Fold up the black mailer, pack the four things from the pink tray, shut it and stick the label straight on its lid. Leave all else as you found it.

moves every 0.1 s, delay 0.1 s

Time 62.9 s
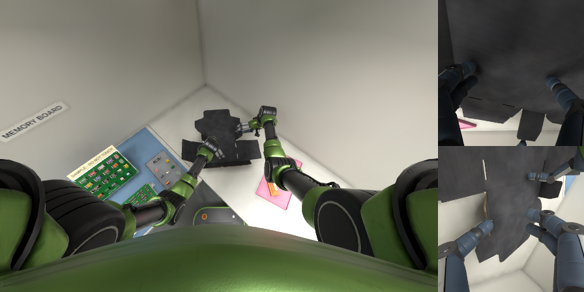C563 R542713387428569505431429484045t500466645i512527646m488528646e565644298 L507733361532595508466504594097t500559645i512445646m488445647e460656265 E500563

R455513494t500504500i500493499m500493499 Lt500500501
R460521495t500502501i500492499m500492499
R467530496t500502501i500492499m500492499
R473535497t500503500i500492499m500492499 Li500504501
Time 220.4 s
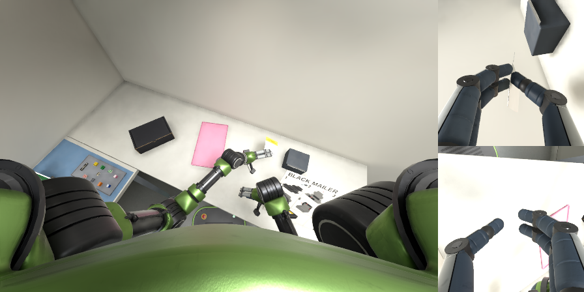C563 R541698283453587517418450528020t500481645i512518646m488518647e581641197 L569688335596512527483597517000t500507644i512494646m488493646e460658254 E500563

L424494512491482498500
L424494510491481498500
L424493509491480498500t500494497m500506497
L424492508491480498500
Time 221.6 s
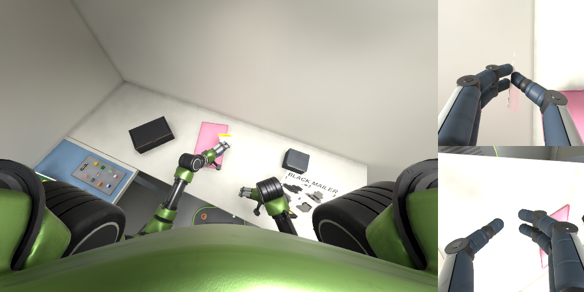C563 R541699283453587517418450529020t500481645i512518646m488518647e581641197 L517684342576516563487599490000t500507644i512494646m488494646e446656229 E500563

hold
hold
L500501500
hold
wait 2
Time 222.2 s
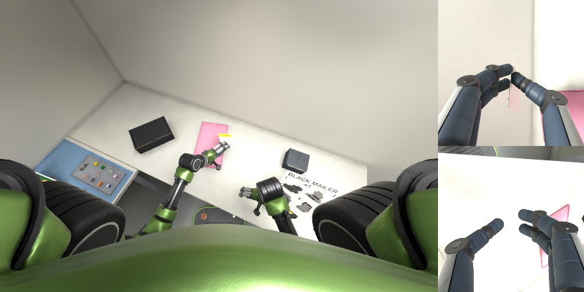C563 R541699283453587517418450529020t500481645i512518646m488518647e581641197 L517684342576516563487599490000t500507644i512494646m488494646e446656229 E500563

hold
B502506502
B507515507
L498500500 B511526512
L495500502499500500500 B515536516
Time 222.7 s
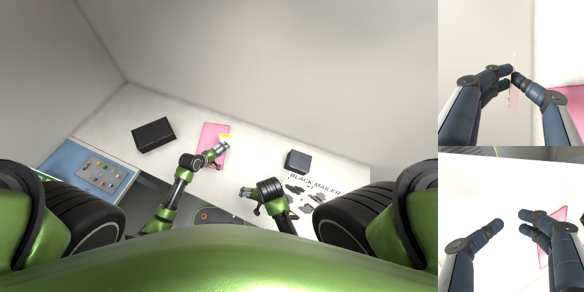C563 R539699283452586517419449529020t500481645i512518646m488518647e580641197 L516684343576516563487599490000t500507644i512494646m488494646e445656230 E500563

B519546520
B522552523
B523556525
B523559527
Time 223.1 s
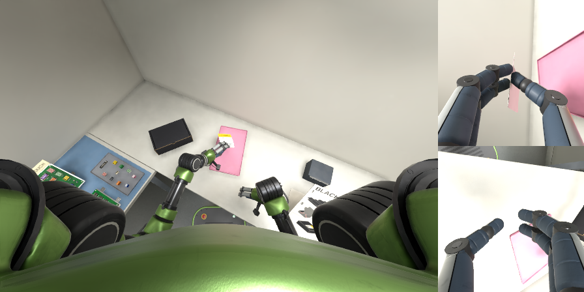C563 R540698283453587517418450529020t500481645i512518646m488518647e581641198 L516684342576517563487599489000t500507644i512494646m488494646e445656229 E500563

B524559527
B523557526
B522554524
B520549522
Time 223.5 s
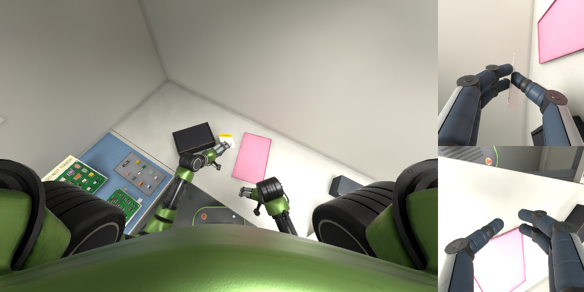C563 R541699283453587517418450529020t500481645i512518646m488518647e584641195 L517684342576517563487599489000t500507644i512494646m488494646e449656228 E500563

B517541519
B513531515
B509521510
B504511505
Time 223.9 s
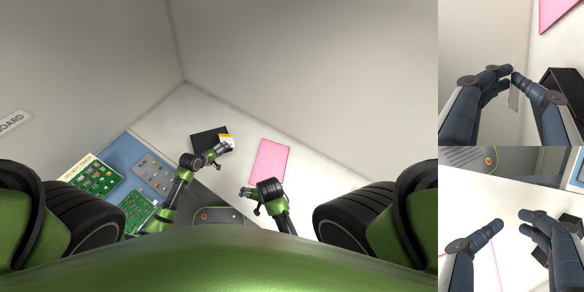C563 R542698282453587517418451529020t500481645i512518646m488518647e584641195 L518684342576517563487599489000t500507644i512494646m488494646e449656228 E500563

hold
hold
hold
hold
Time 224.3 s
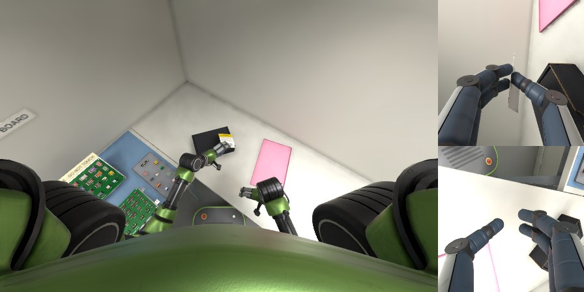C563 R541699283453587517418450529020t500481645i512518646m488518647e581641197 L517684342576517563487599489000t500507644i512494646m488494646e445656229 E500563

hold
hold
hold
hold
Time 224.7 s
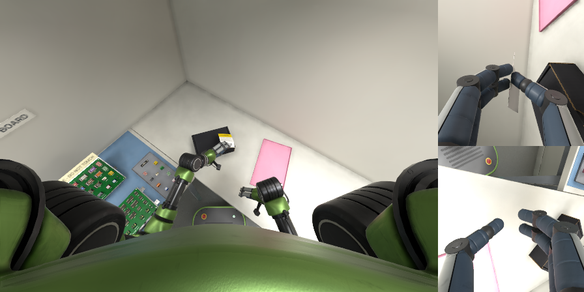C563 R541699283453587517418450529020t500481645i512518646m488518647e582641197 L517684342576517563487599489000t500507644i512494646m488494646e446656229 E500563

hold
L488483489504501499500
L472467483506500497500
L456461493502492492500
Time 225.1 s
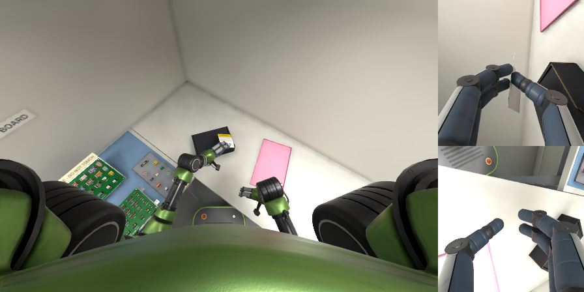C563 R540699283453587517418450529020t500481645i512518646m488518647e581641197 L515681341576515563487599491000t500507644i512494646m488494646e445656228 E500563

R498500503 L448467512495483488500
R492502523502496501500 L453488536484478485500
R486504547503492502500 L465509553474479484500
R482505565503489503500 L482525556469486485500
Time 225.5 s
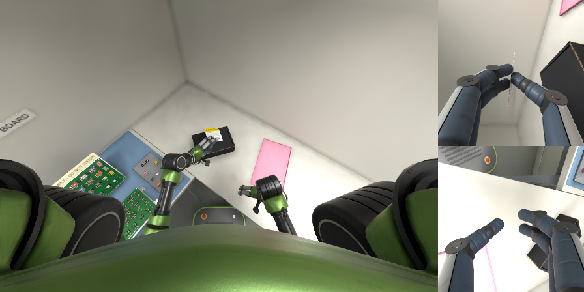C563 R539699287452586517418449526020t500481645i512518646m488518647e580643200 L499672347566512575503598482000t500507644i512494646m488494646e449655222 E500563

R481504573503488503500 L495533549469492487500t500494498m500507497
R481502575502487503500 L503534531472497489500
R482500573502486503500 L506532514477500492500
R483497572501485503500 L505531499482501494500
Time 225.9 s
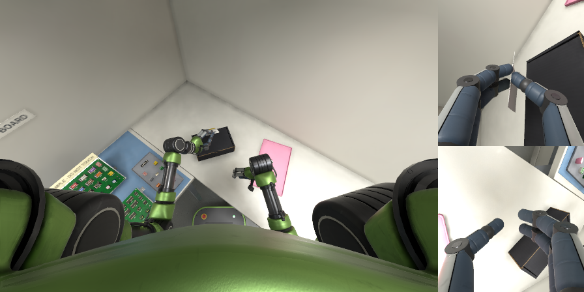C563 R532700310447584512417446513020t500481645i512518646m488518647e571654219 L497683360561528574521584450000t500507645i512494646m488494646e452658240 E500563

R484494571501485504500 L504530492485501496500
R485492572500485504500 L503528491482500495500
R486491574499485504500 L502523494475500493500
R487490574498484503500 L501520496469500491500
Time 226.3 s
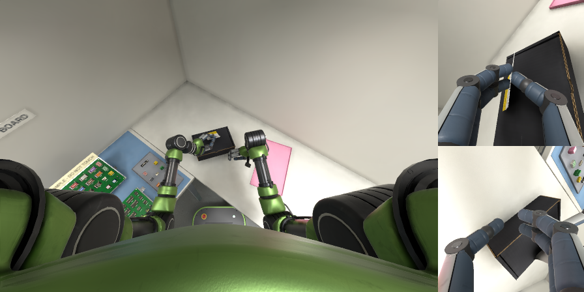C563 R527699335442581502419442497020t500481645i512518646m488518647e563658248 L498694359564539566526570434000t500507645i512494646m488494646e453658247 E500563

R488489575498484503500 L501517497468500490500
R489489574498485503500 L501511497477500493500
R491488573498486503500
R492486572499487503500 L500501497496501499500
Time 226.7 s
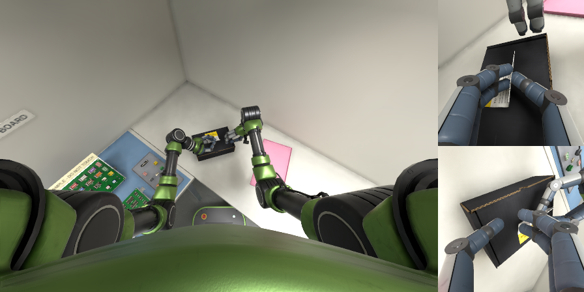C563 R522696360439579487423438484020t500481645i512518646m488518647e558653276 L499700357568551552532543415000t500507645i512494646m488494646e453658256 E500563

R493484567500488503500
R496488546501492502500
R498493523
hold
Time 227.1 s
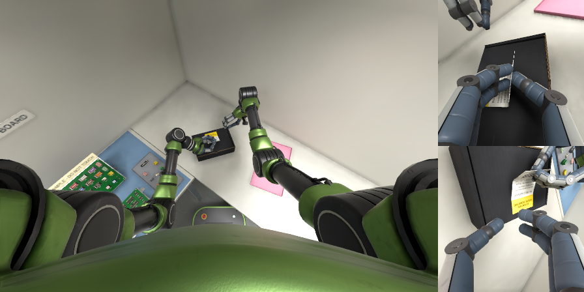C563 R520692380439576479428435476020t500481645i512518646m488518647e555640302 L499700357569552550532541414000t500507645i512494646m488494646e453657257 E500563

hold
hold
R500500499500500500500
hold
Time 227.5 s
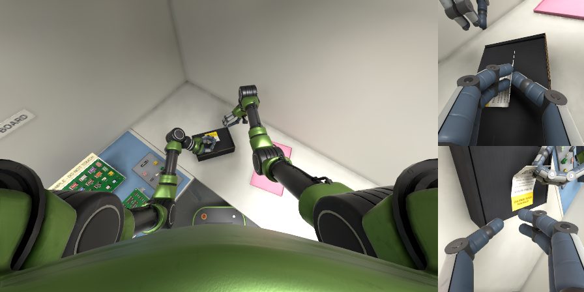C563 R520691382439576479428436475020t500481645i512518646m488518647e554639303 L499700357569552550532541414000t500507645i512494646m488494646e453657258 E500563

hold
hold
hold
hold
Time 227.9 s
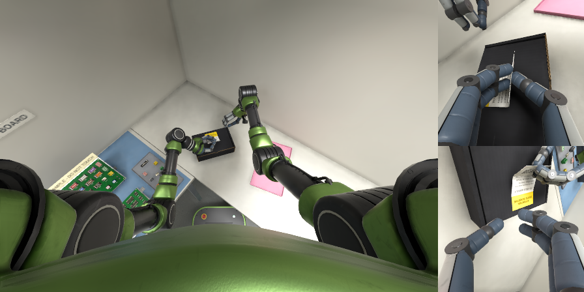C563 R520691382439576479428435475020t500481645i512518646m488518647e554639304 L499700357569552550532541414000t500507645i512494646m488494646e453657257 E500563

R501498498 L501499498
hold
hold
hold
R475504490
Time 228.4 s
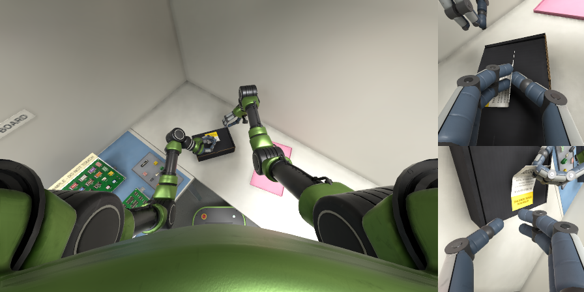C563 R520691382439576479428436475020t500481645i512518646m488518647e555639303 L499700357569552550532541414000t500507645i512494646m488494646e453657257 E500563

R450508482
R438513478
R443515480
R457518484
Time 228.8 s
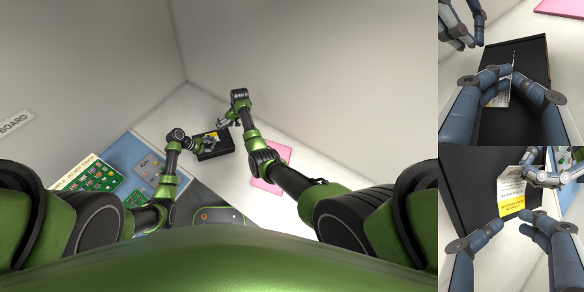C563 R510693378439576479428436475020t500481645i512518646m488518647e549640301 L499700357569552550532541414000t500507645i512494646m488494646e453657257 E500563

R471519489 L500499499
R483520493
R490519496
R495517497
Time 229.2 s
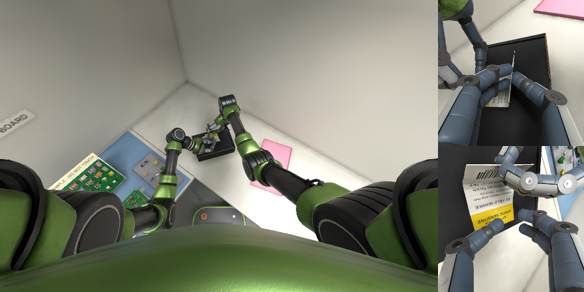C563 R495700374439577479428436475020t500481645i512518646m488518647e545640299 L499700357569552550532541414000t500507645i512494646m488494646e453657257 E500563

R498513498
R500508498
Lt500495498i500505498m500505498
Rt500494502 L500500500t500498499i500501499m500502499
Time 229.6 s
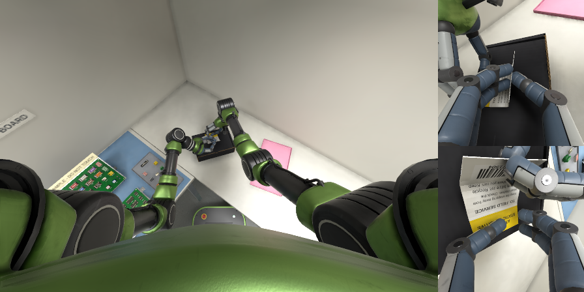C563 R494704374439576479428436475016t500485644i512518646m488518647e544640300 L499700357569552550532541414000t500507645i512494646m488494646e453657258 E500563

Rt500492503 Lt500501500i500499500m500499500
Rt500491503 L500501501t500502500i500498500m500498500
Rt500490504 L500501501t500501500i500499500m500499500
Rt500489504 L500501501t500502500i500499500m500499500
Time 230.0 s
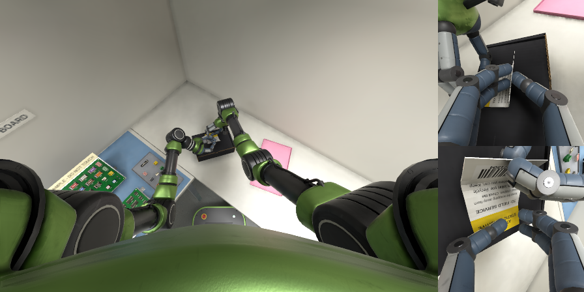C563 R494705374439577479428436475015t500486643i512518646m488518647e544640300 L499700357569552550532541414000t500508645i512493647m488493646e453657258 E500563

Rt500488504 L500501501t500505500i500496500m500496500
Rt500487504 L500501501t500513500i500489500m500490500
Rt500486504 L499501501t500508501i500495500m500496500
L500501501t500516501i500489500m500489501
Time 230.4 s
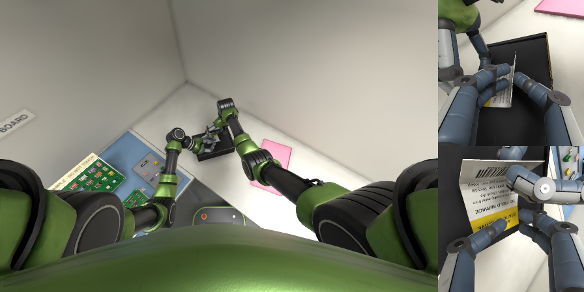C563 R494704374439577479428436475016t500485644i512518646m488518647e544640300 L498700358569552550532541414006t500512644i512489646m488489646e453657259 E500563

Rt500485504 L500501501t500513501
Rt500484504 L500501501t500513500
Rt500483504 L501501500t500509500i500496500m500496500
L502501496t500505500
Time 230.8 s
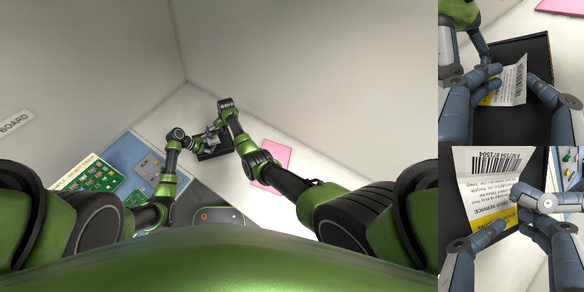C563 R494704374439577479428436474017t500484644i512518646m488518647e544640300 L498701359569552550532541414030t500527645i512480647m488480647e453657260 E500563

Rt500483504 L503500492i500501500m500501500
L504500489t500495499i500504499m500505499
Rt500482505 L505499486t500494499i500505499m500506499
Rt500481505 L505498484t500494499i500506498m500506498
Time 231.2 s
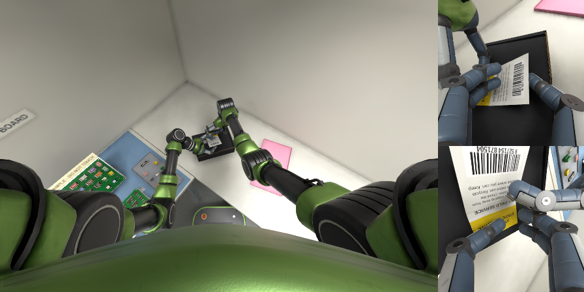C563 R494704374439577479428436475017t500484644i512518646m488518647e544640300 L499701357569552551532541415030t500527645i512479646m488480647e453657258 E500563

L504498484t500502502i500496501m500495501
Rt500480504 L503499487
Rt500479504 Lt500508503m500493501
Lt500508502
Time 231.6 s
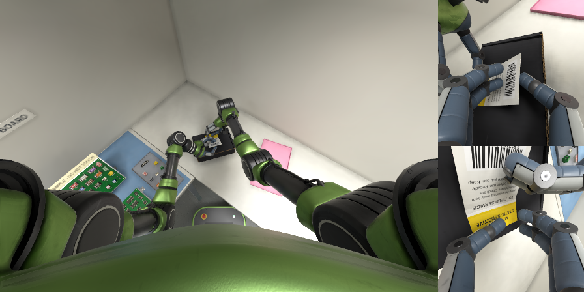C563 R494704373439576479428436475017t500484645i512518646m488518647e544640300 L500701354569552551532542415019t500518644i512481646m488482646e453658254 E500563

Rt500478504 Lt500509502i500499500
Lt500502500
Rt500478504
Rt500478504 Lt500498499
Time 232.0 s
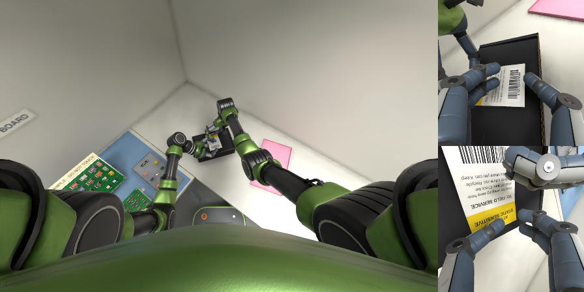C563 R494704374439576479428436474018t500482645i512518646m488518647e544640301 L500701353569552550532541415032t500527646i512477647m488477647e453658254 E500563

L500500501
Rt500477504 L500500502t500499500
hold
hold
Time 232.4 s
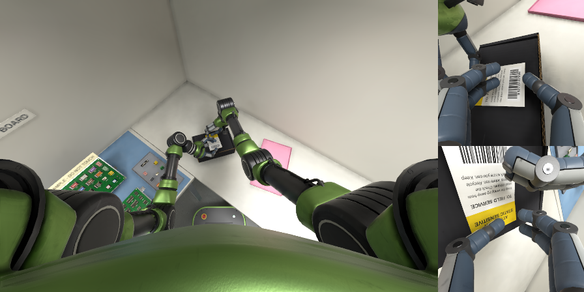C563 R494704374439576479428435474019t500482645i512518646m488518647e544640301 L500701353569552550532541414031t500525645i512477647m488477647e453658254 E500563

Rt500476504
hold
hold
L492494487501500500500t500502500i500497500m500498500
R502506496t500475504 L483488474503500501500t500504500i500496500m500496500
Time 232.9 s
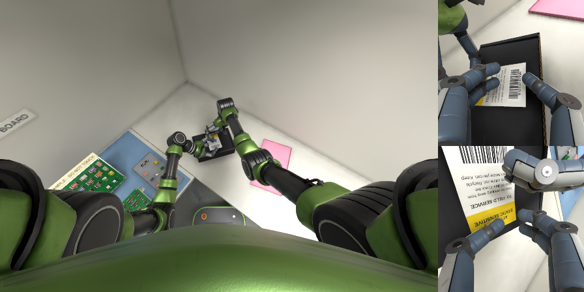C563 R494704374439576479428435474019t500482645i512518646m488518647e544640301 L500701353569552550532541414030t500524646i512477647m488477647e453658254 E500563

R505499482 L468485468506500502500t500505500i500495500m500495500
R509493467 L456485472510500503500t500503500i500497500m500497500
R511495463t500477503 L448485483513500504500t500504500i500495500m500495500
R508501471t500482502 L445483495515500504500
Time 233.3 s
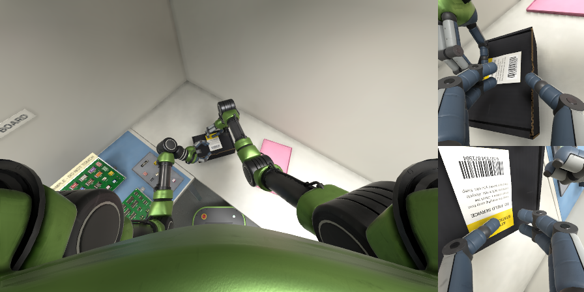C563 R495702368439577480428436474028t500473648i512518646m488518647e546643295 L489696343568549555531548418039t500529646i512473647m488473647e454658242 E500563

R505510482t500488501 L442481508515500505500t500505500i500495500m500495500
R503516490t500492501 L442481517515500505500
R502517493t500494501 L457486516
R502513491t500494501 L476492509
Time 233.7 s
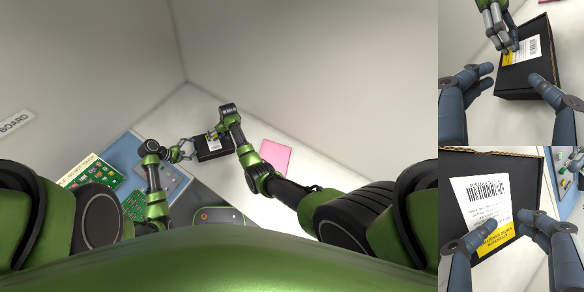C563 R497702365439577480428436474029t500472647i512518646m488518647e548647290 L471691345566543562528562427048t500533646i512468647m488468647e454658242 E500563

R504504477t500492502
R507496464t500491502 L498499500501499500500
R508495464 L500499499
R507499475t500494502
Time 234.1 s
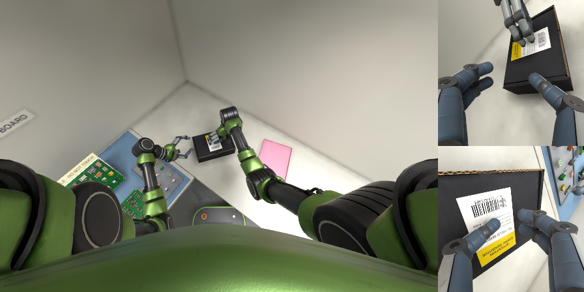C563 R499702357439577480428436474026t500475647i512518646m488518647e550649284 L465689347565541564527565429049t500534646i512467647m488467647e455658243 E500563

R505506487t500498501
R503512494t500501500
R502512496t500501500
Rt500499500
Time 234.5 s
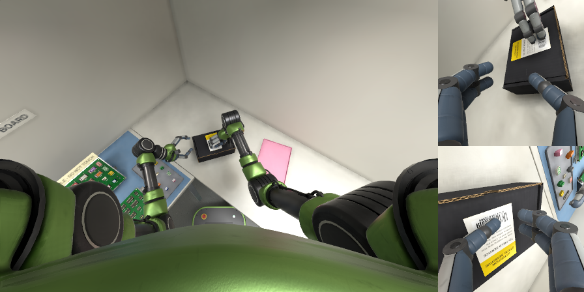C563 R500703354439577480428436474023t500478646i512518646m488518647e551652280 L465689347565541564528566430050t500534646i512467647m488467647e454658243 E500563

R499507496t500497501
hold
Rt500494502
hold
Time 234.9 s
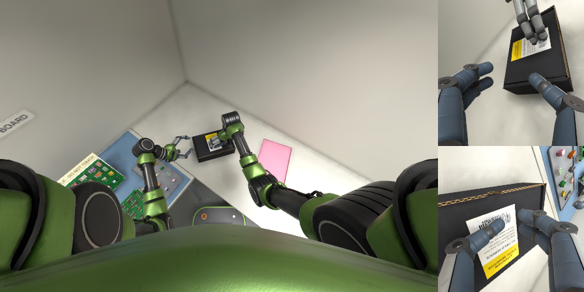C563 R500705353439577479428436474018t500483645i512518646m488518647e551652279 L465689347565541564528566430050t500534646i512467647m488467647e454658243 E500563

Rt500492503
hold
Rt500491503
hold
Rt500490503 L500499498
hold
Rt500489503
hold
Rt500488503
hold
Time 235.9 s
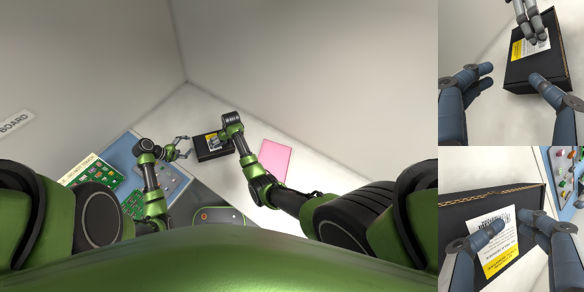C563 R500705353439577479428436474018t500483645i512518646m488518647e551652279 L465689347565541564528566430050t500534646i512467647m488467647e454658243 E500563

hold
R499486495t500486503i500501500m500501500
R500469494t500483503i500504500m500504500
R504460495t500485502
R510461499t500499499i500505500m500505500
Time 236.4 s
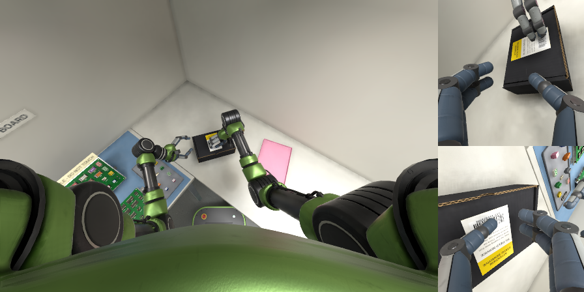C563 R500699352439577479428436475033t500469648i512520646m488520647e552652278 L465689347565541564528566430050t500534646i512467647m488467647e455658242 E500563

R517468502t500505498i500504500m500504500
R523472506t500505498i500506500m500506500
R530476510
R536479514t500499499i500505500m500505499
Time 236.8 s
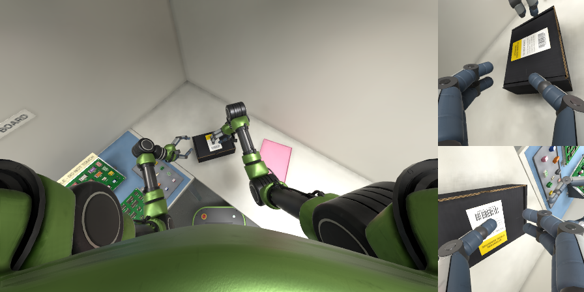C563 R506688353439577479428436475037t500471646i512525646m488525647e553652280 L465689347565541564528566430050t500534646i512467647m488467647e454658243 E500563

R543483518t500497500i500504501m500504500
R549486521t500496500i500504500m500504500
R557490527t500495500i500505500m500505500
R559494529
